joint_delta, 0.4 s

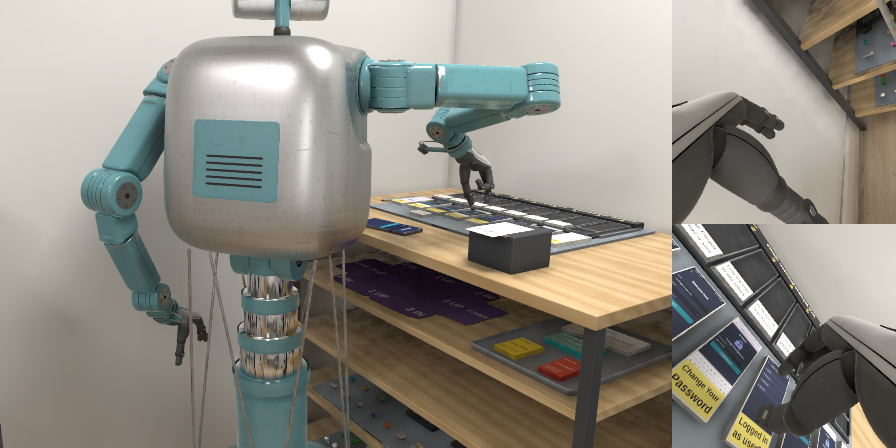R joints 101 68 -114 127 41 -91 99, 435 -383 907, -10 -18 -98, 79 -61 3, 24, tips 15 20 124, 15 74 125, 6 44 74. L joints -41 10 -4 77 17 17 -7, 100 270 532, 14 0 -99, -99 0 -14, 96, tips 15 12 123, 21 -106 124, 4 -106 125. Torso joints 289. Base. Camera -1183 -568 1200, 92 32 -22, 33 -94 1

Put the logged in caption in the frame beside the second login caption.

R456367543528522462670501t500500500i500500500m500500500 Lm500500500 B500500500
